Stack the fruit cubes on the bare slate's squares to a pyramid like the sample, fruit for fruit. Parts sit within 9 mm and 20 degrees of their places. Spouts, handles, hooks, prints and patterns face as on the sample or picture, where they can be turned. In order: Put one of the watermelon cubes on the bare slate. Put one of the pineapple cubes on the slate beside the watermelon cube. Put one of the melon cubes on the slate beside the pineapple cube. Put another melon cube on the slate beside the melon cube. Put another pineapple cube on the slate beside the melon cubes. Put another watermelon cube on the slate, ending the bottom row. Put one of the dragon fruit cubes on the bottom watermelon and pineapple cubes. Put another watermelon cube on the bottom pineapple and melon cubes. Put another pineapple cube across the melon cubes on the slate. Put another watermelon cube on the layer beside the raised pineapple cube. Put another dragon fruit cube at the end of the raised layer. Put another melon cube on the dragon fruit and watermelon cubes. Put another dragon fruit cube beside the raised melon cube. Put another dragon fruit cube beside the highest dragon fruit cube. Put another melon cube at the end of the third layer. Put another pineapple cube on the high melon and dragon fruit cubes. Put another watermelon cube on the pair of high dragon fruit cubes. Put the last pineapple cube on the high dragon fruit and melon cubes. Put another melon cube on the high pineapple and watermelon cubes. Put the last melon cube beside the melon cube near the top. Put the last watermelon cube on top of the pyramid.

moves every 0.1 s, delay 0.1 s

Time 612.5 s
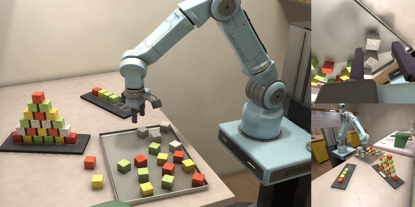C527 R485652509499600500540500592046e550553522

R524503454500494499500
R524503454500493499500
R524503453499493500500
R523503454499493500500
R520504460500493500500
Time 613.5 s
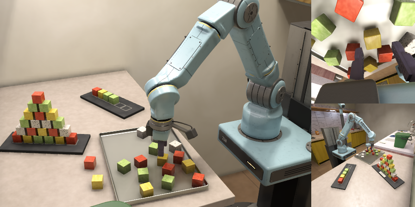C527 R505656469500600500518500598046e558555505

hold
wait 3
R499500501
hold
hold
hold
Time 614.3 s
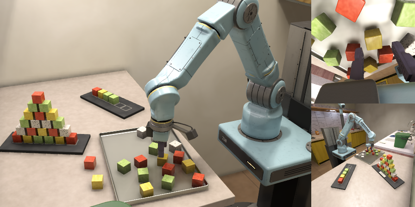C527 R505656469500600500517500599046e558555505

R500506500500501500500
R500513500500502500500
R500518501
R501517502500501500500
R501513503
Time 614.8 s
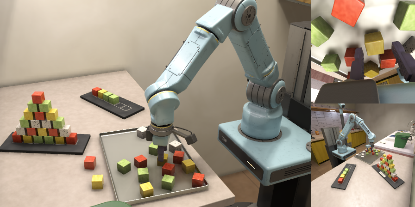C527 R505661469500600500519500598046e557557504

R501508502
hold
hold
R500500500500500500483
hold
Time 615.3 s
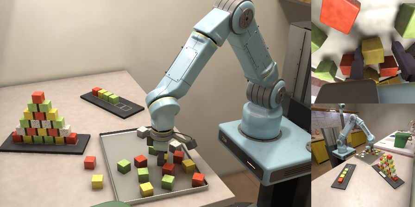C527 R506665470500600500519500598046e555558503

hold
hold
hold
hold
R500494500
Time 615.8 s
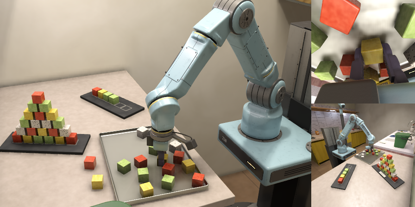C527 R505665470500600500519500598030e555558503

R500487501
R499477503500502500500
R497468507500504500500
R491466521500505500500
R484471536500506500500
